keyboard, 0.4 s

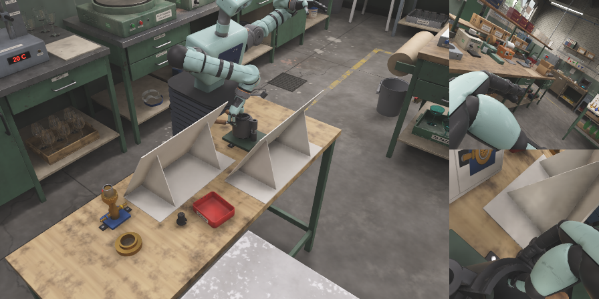R 45 898 1322, 3 99 16, -69 13 -72, 5, tips 12 29 104, 17 46 105, 3 46 106. L 432 609 1836, 38 20 -90, -92 6 -38, 81, tips 13 10 103, 18 -89 104, 3 -89 105. Base. Camera 1000, 0 62 79, 100 0 0

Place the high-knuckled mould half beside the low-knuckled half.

R> f8 w5 e4 l1 x5
